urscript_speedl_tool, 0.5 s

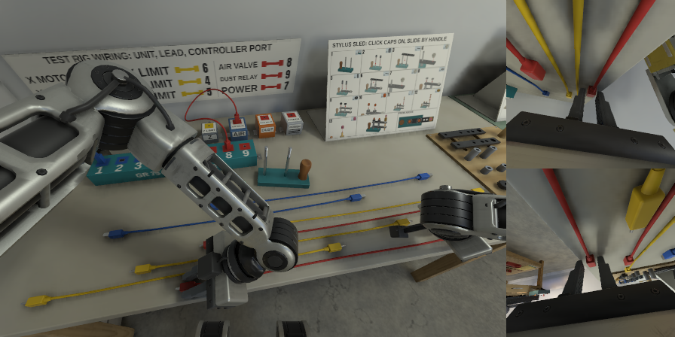R 450 441 191, 68 72 11, -17 0 99, 26. L -121 440 96, -76 64 -12, 17 1 -99, 20. Base. Head 0 48. Camera 459, 0 74 67, 100 0 0

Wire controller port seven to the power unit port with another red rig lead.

speedl(in_tool([0.004, 0.001, 0.009, 0.02, -0.01, -0.01]), a=5) # right
rq_move(255) # right
speedl(in_tool([0.004, 0.001, 0.009, 0.00, 0.00, 0.00]), a=5) # left
rq_move(255) # left
set_base([0.000, 0.000, 0.000])
set_head([0.00, 0.00])
